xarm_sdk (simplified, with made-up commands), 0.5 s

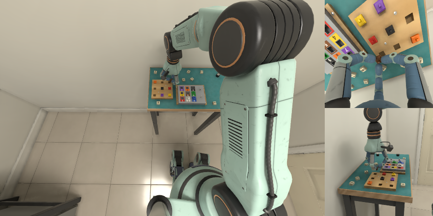R 486 215 842, -1 0 -100, 81 59 -1, 15, tips 0 -17 133, 12 8 133, -13 7 133. Base. Camera 36 217 1429, 41 5 -91, 11 -99 0
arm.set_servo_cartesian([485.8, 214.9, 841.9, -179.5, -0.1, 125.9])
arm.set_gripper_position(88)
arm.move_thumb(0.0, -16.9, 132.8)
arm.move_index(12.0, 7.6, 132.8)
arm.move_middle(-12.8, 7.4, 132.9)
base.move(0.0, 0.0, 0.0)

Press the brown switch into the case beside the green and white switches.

arm.set_servo_cartesian([428.5, 122.5, 844.4, -179.4, -0.1, 125.9])
arm.set_gripper_position(0)
arm.move_thumb(0.0, -10.9, 129.0)
arm.move_index(5.4, 3.1, 128.5)
arm.move_middle(-5.9, 2.4, 128.0)
